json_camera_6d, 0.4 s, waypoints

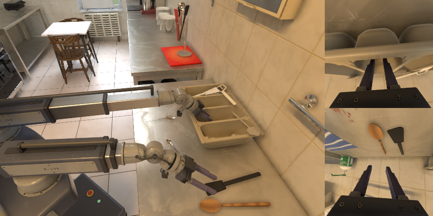R 177 268 624, 85 51 13, 27 -63 73, 42. L 250 52 959, 70 45 55, -17 -65 74, 24. Camera 1604, 1 -76 -66
{"right": {"position": [0.177, 0.268, 0.624], "rotation": [-0.451, 0.589, 0.670, 0.265, -0.629, 0.731], "gripper": 0.042}, "left": {"position": [0.250, 0.052, 0.959], "rotation": [-0.688, 0.620, 0.377, -0.174, -0.646, 0.743], "gripper": 0.024}}

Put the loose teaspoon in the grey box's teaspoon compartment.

{"right": {"position": [0.155, 0.243, 0.661], "rotation": [-0.446, 0.537, 0.716, 0.391, -0.602, 0.696], "gripper": 0.042}, "left": {"position": [0.185, 0.011, 0.932], "rotation": [-0.488, 0.719, 0.495, -0.202, -0.645, 0.737], "gripper": 0.064}}
